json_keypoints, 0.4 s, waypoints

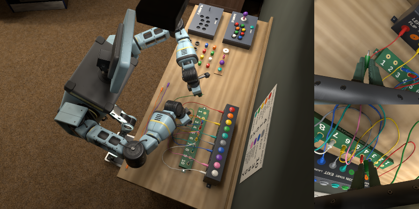R 553 36 124, 42 24 -88, -73 67 -17, 11. L 556 238 113, 35 13 -93, 46 -88 5, 11. Base. Camera 612 -593 1396, -18 45 -87, 93 36 -1
{"right": {"points": [502.6, 7.8, 229.1, 564.0, 25.8, 126.5, 541.6, 46.4, 121.3]}, "left": {"points": [514.3, 222.6, 224.4, 563.4, 224.3, 113.8, 549.0, 251.7, 112.2]}, "base": [0.0, 0.0, 0.000]}

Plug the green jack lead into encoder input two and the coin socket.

{"right": {"points": [539.1, 74.9, 202.5, 616.9, 113.6, 119.0, 605.1, 129.7, 117.9]}, "left": {"points": [577.2, 244.6, 231.9, 624.5, 234.4, 121.6, 621.2, 254.5, 120.2]}, "base": [0.2, -0.1, 0.000]}
